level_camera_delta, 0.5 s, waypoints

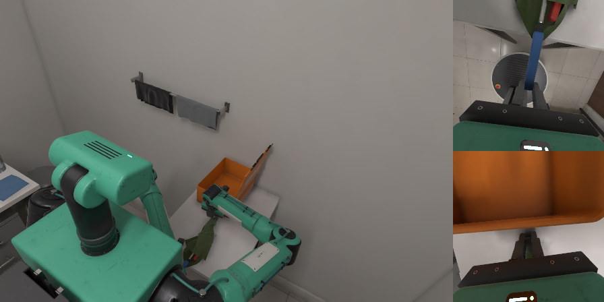R 51 1046 825, 11 97 22, 90 0 -44, 13. L -104 1038 498, 3 100 5, 87 0 -48, 17. Base. Camera 1063, 6 61 79, 99 -10 0

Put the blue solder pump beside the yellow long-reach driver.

R500500500500500500496 L521487458501500501494 B500500500
